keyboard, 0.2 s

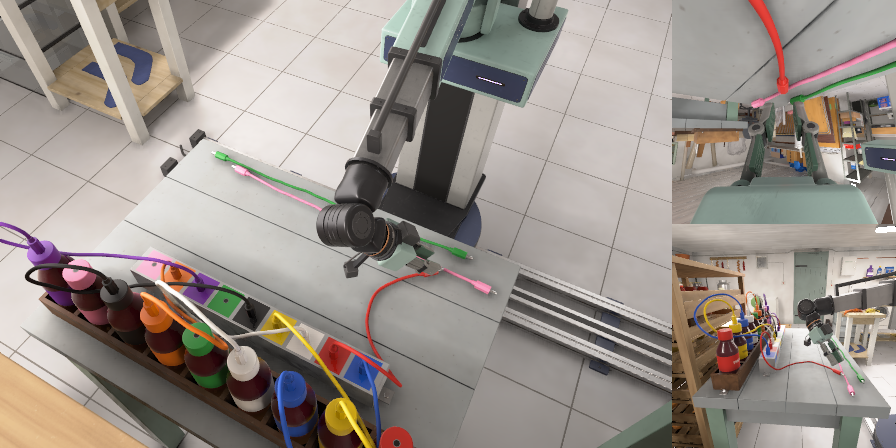R 167 812 526, 69 71 17, -24 0 97, 24. Base. Camera 1666, -1 80 60, 100 1 0

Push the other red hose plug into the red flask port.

> f14
